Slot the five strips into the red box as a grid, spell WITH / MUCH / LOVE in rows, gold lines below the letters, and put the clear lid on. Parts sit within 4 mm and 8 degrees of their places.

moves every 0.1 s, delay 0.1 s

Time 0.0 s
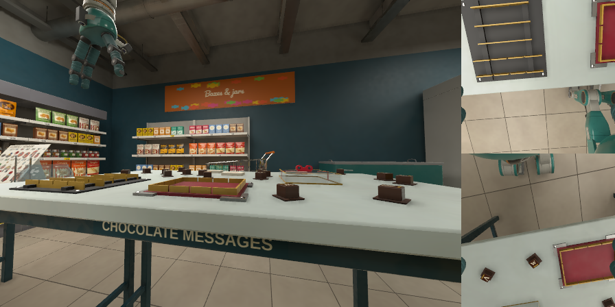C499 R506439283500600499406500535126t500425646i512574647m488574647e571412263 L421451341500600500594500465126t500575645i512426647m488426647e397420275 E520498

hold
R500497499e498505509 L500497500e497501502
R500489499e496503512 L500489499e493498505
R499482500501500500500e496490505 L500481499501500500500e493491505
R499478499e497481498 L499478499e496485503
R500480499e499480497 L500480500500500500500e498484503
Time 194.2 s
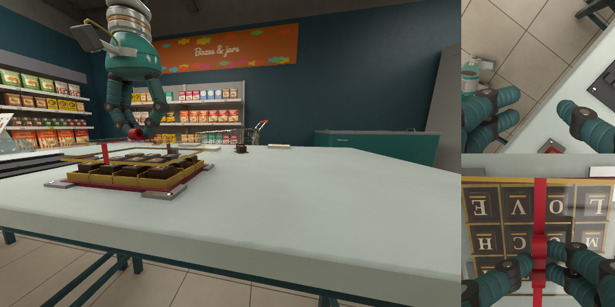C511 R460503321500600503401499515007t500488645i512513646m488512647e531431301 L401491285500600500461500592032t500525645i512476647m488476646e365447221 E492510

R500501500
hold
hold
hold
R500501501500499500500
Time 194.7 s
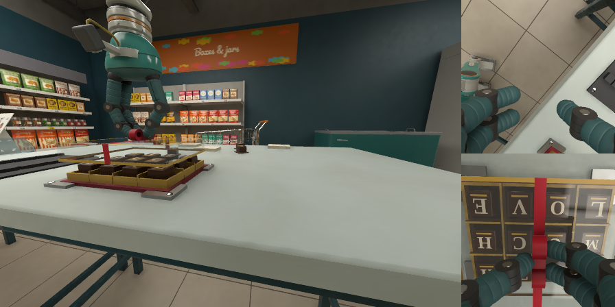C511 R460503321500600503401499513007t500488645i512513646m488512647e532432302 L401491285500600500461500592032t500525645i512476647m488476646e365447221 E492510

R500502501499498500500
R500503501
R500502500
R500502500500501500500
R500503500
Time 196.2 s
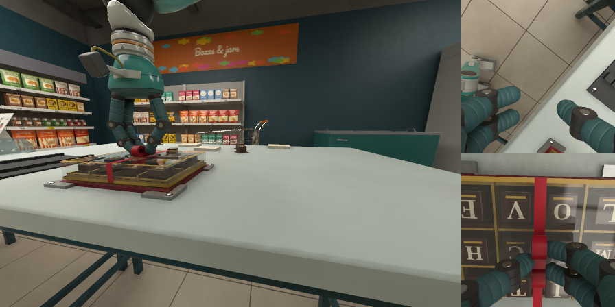C511 R460511322500600502401500513007t500488645i512513646m488512647e531435303 L401491285500600500461500592032t500525645i512476647m488476646e365447221 E492510

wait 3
R500500500t500504498i500497499m500496498
Rt500499500i500499500m500499500
Rt500498500i500502500m500502500
Rt500497500i500503500m500503500
Rt500497500i500504500m500504500
R500499500t500501500i500501500m500501500
R500493500t500492500i500508500m500509500
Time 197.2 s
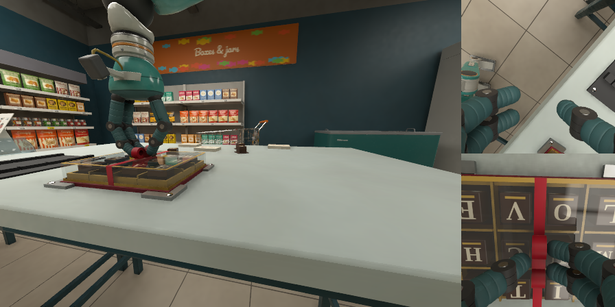C511 R460511322500600502401500513014t500484645i512516646m488515647e531435303 L401491285500600500461500592032t500525645i512476647m488476646e365447221 E492510

R500484499t500484500i500516500m500516500
R499475498t500475500i500524500m500524500
R499469495t500472500i500528500m500527500
R499464491t500472500i500529500m500528500e501482490
R498459487t500474500i500528500m500528499e501478487
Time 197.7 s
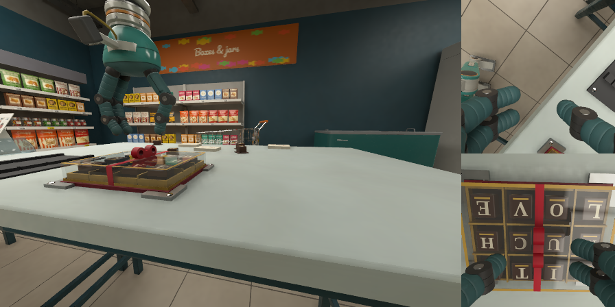C511 R459499320500600502401499513065t500458646i512541647m488540647e532431301 L401491285500600500461500592032t500525645i512476647m488476646e365447221 E492510

R498458484t500471499i500527500m500529499e500480487
R498460484t500481500m500518500e500485490
R499468487t500490501i500511500m500511500e500493495
R499476491t500495500i500504500m500504500e500496497
R499487495
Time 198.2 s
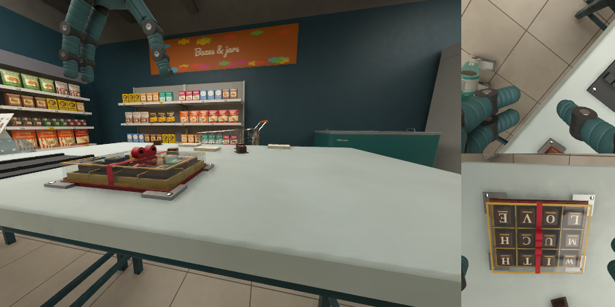C511 R458479313500600502401499513126t500427646i512573647m488572647e532422296 L401491285500600500461500592032t500525645i512476647m488476646e365447221 E492510

Rt500498499
hold
hold
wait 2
R500501501
hold
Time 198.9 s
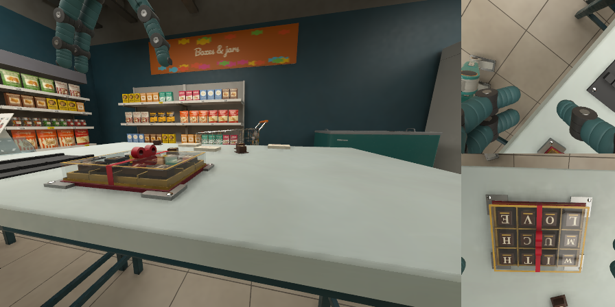C511 R458477312500600502401499513126t500425646i512574647m488574647e532421295 L401491285500600500461500592032t500525645i512476647m488476646e365447221 E492510

hold
hold
hold
hold
hold
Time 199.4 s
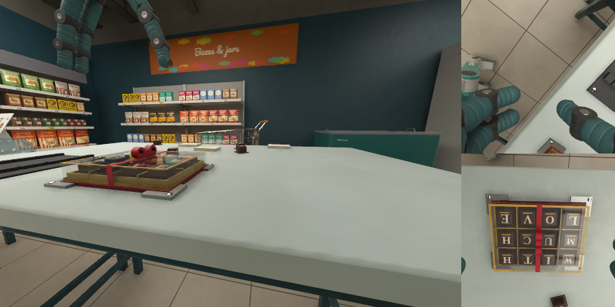C511 R458477312500600502401500513126t500425646i512574647m488574647e532422295 L401491285500600500461500592032t500525645i512476647m488476646e365447221 E492510

hold
hold
hold
hold
hold
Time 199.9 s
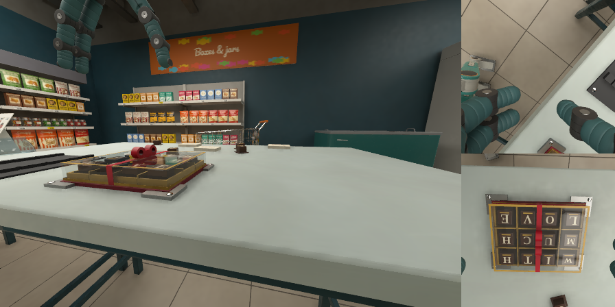C511 R458477312500600502401500513126t500425646i512574647m488574647e532422295 L401491285500600500461500592032t500525645i512476647m488476646e365447221 E492510

done
